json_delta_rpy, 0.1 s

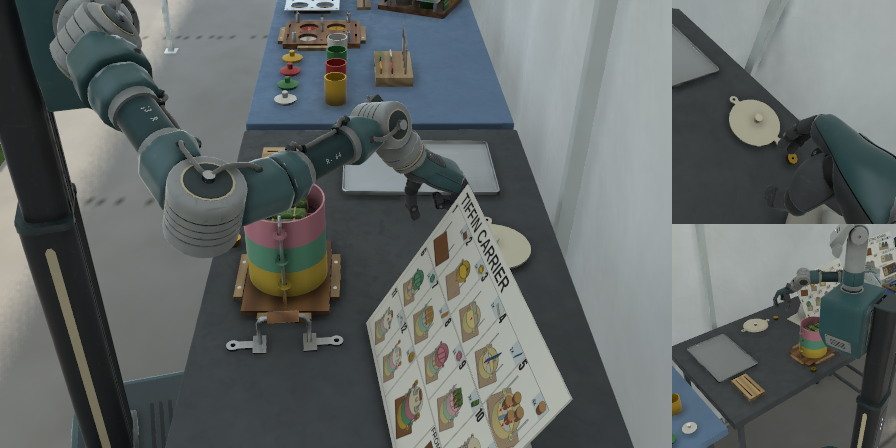R 557 -275 151, 1 10 -99, 100 -2 1, 50, tips 15 17 124, 23 82 125, 6 83 125, -10 41 66, -22 39 59. Base. Camera 157 -1262 867, 19 80 -58, 97 -24 -1

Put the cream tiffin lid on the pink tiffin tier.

{"arm": {"position": {"x": 19.5, "y": 7.8, "z": -11.1}, "rotation": {"roll": -0.9, "pitch": 0.1, "yaw": 2.1}, "grip": 0.42, "thumb": {"thumb_x": 0.1, "thumb_y": 1.0, "thumb_z": 0.0}}}
